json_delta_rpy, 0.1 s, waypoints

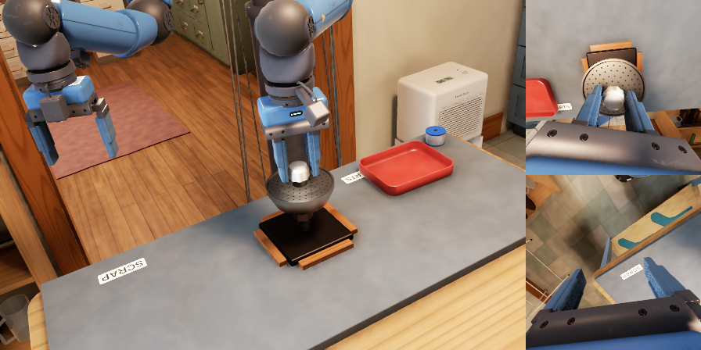R 541 -372 194, 0 0 -100, 0 100 0, 94. L 613 -15 152, 0 0 -100, 14 -99 0, 39. Base. Camera 1269 -39 561, -85 -4 -53, 3 99 -13

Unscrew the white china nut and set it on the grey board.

{"right": {"position": {"x": -0.2, "y": 0.2, "z": 0.0}}, "left": {"position": {"x": -0.1, "y": 0.1, "z": -0.5}, "rotation": {"roll": 0.0, "pitch": -0.1, "yaw": -16.6}, "grip": 0.25}, "base": {"forward": 0.2, "left": 0.1, "turn_left": 0.0}}
